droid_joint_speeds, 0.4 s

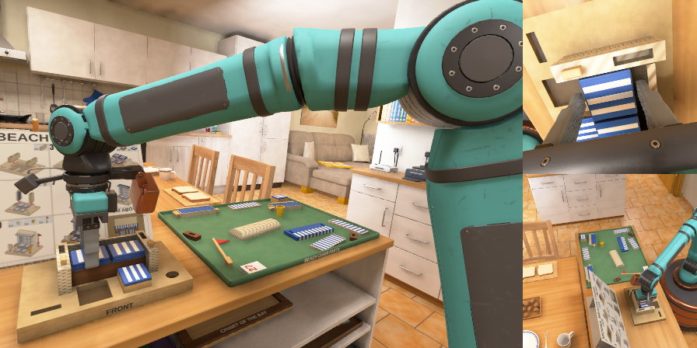R joints -60 11 96 0 73 125, 411 608 871, 0 0 -100, 91 42 0, 62. Base. Camera -127 427 1136, 95 -24 -18, -22 -97 9

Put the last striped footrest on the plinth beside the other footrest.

[0.09, -0.05, -0.10, 0.00, 0.14, -0.09, 0.43, 0.000, 0.000, 0.000]
